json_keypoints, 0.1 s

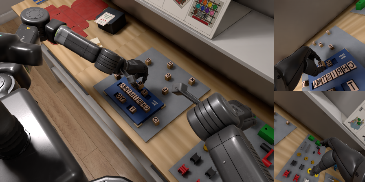R 434 -211 1032, 0 0 -100, 100 0 0, 96, tips 15 -12 123, 21 106 124, 4 106 125, -13 107 122, -28 104 102. L 452 183 857, 0 0 -100, -100 -1 0, 8, tips 15 -30 125, 15 -62 126, 6 -45 63, -10 -43 55, -22 -42 51. Base. Camera 115 -338 1612, 32 52 -79, 77 -63 -11
{"right": {"points": [434.4, -210.5, 1151.7, 376.0, -210.6, 1031.9, 492.0, -210.6, 1031.6], "thumb": [15.0, -12.0, 123.1], "index": [21.1, 105.6, 124.2], "middle": [4.0, 106.3, 125.3], "ring": [-12.5, 106.7, 121.6], "little": [-28.1, 104.4, 102.2]}, "left": {"points": [451.4, 182.6, 976.7, 437.7, 182.5, 856.7, 466.1, 182.7, 856.8], "thumb": [15.2, -30.1, 124.6], "index": [15.3, -62.3, 125.5], "middle": [6.2, -44.7, 62.9], "ring": [-10.1, -43.3, 55.4], "little": [-22.0, -42.2, 50.6]}, "base": [0.0, 0.0, 0.000]}

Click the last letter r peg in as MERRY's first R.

{"right": {"points": [434.3, -210.8, 1151.7, 375.9, -210.7, 1031.9, 491.9, -210.8, 1031.5]}, "left": {"points": [452.9, 182.0, 961.7, 441.0, 181.3, 841.9, 461.0, 181.5, 841.6], "thumb": [16.1, -40.1, 121.9], "index": [16.8, -52.1, 122.7], "middle": [6.1, -44.8, 62.9], "ring": [-10.3, -43.7, 55.2], "little": [-21.6, -42.2, 50.6]}}
